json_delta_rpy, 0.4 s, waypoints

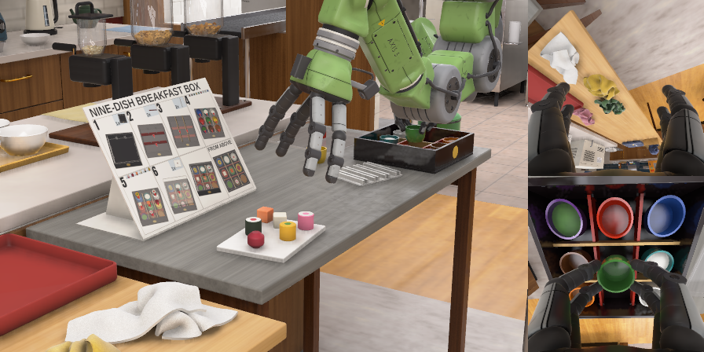R 275 -610 87, -1 0 -100, 95 -30 0, 40, tips 19 -28 147, 18 28 147, -18 28 147, -18 -28 147. L 254 632 322, 27 26 -93, -69 72 0, 126, tips 18 74 147, 18 -74 147, -18 -74 147, -18 74 147. Base. Camera -78 1765 642, 30 -91 -28, -95 -32 0

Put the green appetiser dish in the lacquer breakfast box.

{"right": {"position": {"x": 0.2, "y": 0.6, "z": -38.3}, "rotation": {"roll": -0.1, "pitch": -0.1, "yaw": 0.0}, "grip": 0.20, "thumb": {"thumb_x": -0.2, "thumb_y": 5.9, "thumb_z": -1.3}, "index": {"index_x": 0.0, "index_y": -8.1, "index_z": -1.6}, "middle": {"middle_x": 0.0, "middle_y": -8.0, "middle_z": -1.8}, "ring": {"ring_x": 0.0, "ring_y": 8.3, "ring_z": -1.7}}, "left": {"position": {"x": 0.1, "y": -0.3, "z": 0.3}}, "base": {"forward": 0.0, "left": -0.1, "turn_left": 0.0}}
